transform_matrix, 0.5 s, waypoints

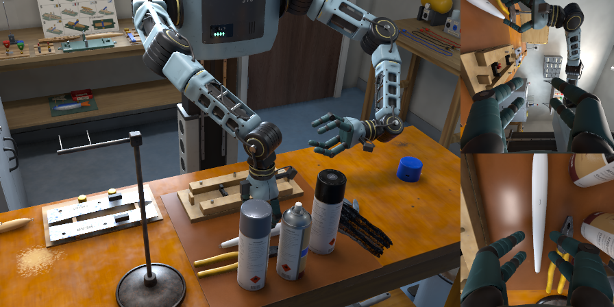R 591 -114 63, 3 2 -100, 100 4 3, 36, tips 19 -26 131, 19 26 131, -19 26 131, -19 -26 131. L 439 124 160, -9 -100 2, 2 2 100, 42, tips 19 29 131, 19 -29 131, -19 -29 131, -19 29 131. Base. Camera 1375 -523 824, -77 32 -55, 37 93 2
right matrix: -0.038 0.999 0.027 0.591 0.999 0.038 0.022 -0.114 0.021 0.028 -0.999 0.063; gripper: 0.036; thumb: 0.019 -0.026 0.131; index: 0.019 0.026 0.131; middle: -0.019 0.026 0.131; ring: -0.019 -0.026 0.131
left matrix: 0.996 0.020 -0.089 0.439 -0.090 0.023 -0.996 0.124 -0.018 1.000 0.025 0.160; gripper: 0.042; thumb: 0.019 0.029 0.131; index: 0.019 -0.029 0.131; middle: -0.019 -0.029 0.131; ring: -0.019 0.029 0.131
base: 0.000 0.000 0.000

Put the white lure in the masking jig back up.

right matrix: -0.012 0.999 0.035 0.592 1.000 0.011 0.022 -0.115 0.022 0.035 -0.999 0.056; gripper: 0.037; index: 0.019 0.027 0.131; middle: -0.019 0.027 0.131
left matrix: 0.996 0.028 -0.090 0.418 -0.094 0.337 -0.937 0.096 0.004 0.941 0.339 0.157; index: 0.019 -0.030 0.131; middle: -0.019 -0.030 0.131
